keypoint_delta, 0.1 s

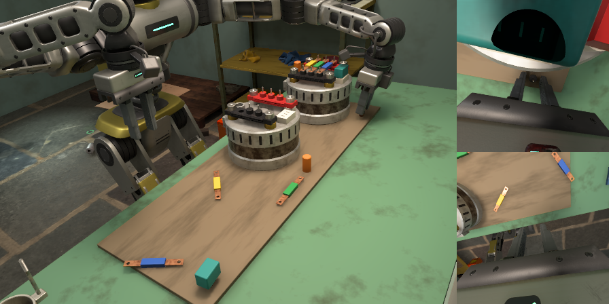R -191 306 620, 0 100 0, -60 0 -80, 30. L 320 463 939, -16 98 13, 60 0 80, 28. Base. Camera 1338, -5 52 85, 99 10 0

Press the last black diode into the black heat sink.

R500500500 L500503500501501499501501499
